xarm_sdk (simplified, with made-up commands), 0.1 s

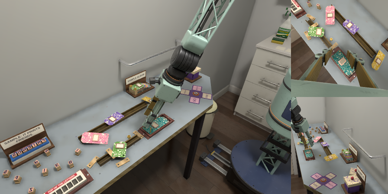R 750 -492 89, 26 -30 -92, -75 -66 1, 68. Camera 1249 4 726, -56 -58 -59, -72 69 1
arm.set_servo_cartesian([750.2, -492.3, 89.1, 179.7, -23.5, -48.5])
arm.set_gripper_position(330)

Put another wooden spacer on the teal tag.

arm.set_servo_cartesian([759.5, -494.2, 91.1, 183.5, -23.9, -42.1])
